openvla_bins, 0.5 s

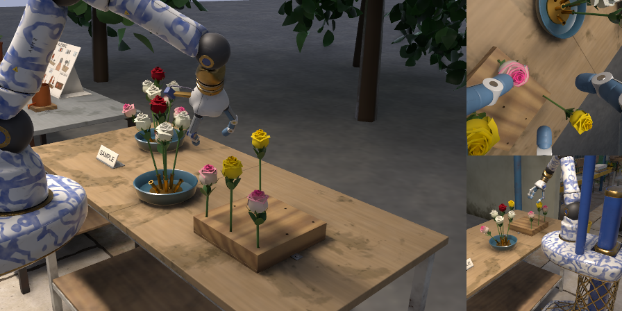R -64 -64 1199, -9 59 80, 55 -64 54, 73, tips 0 -44 146, 39 22 146, -39 22 146. Base. Camera 611, 2 -94 -35

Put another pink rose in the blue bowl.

179 162 63 89 184 149 131 128 128 128 128 128 128 128 128 128 128 128 128
